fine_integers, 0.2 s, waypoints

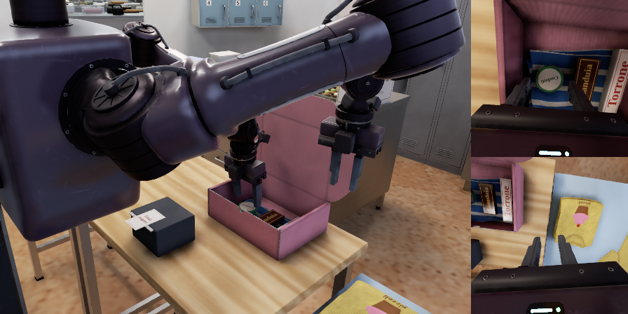R 506 -245 236, 0 0 -100, 23 -97 0, 29. L 528 49 59, 15 0 -99, 2 -100 1, 66. Base. Camera -135 -614 603, 62 67 -41, 74 -67 3
50592,-24462,23563,-31203,-3563,-23,2931,52807,4896,5878,31295,298,2282,6552,0,0,0

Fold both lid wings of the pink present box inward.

51345,-23612,24632,-30483,-7508,-6,3331,52417,5007,10437,31291,221,2276,6552,-6,10,-3
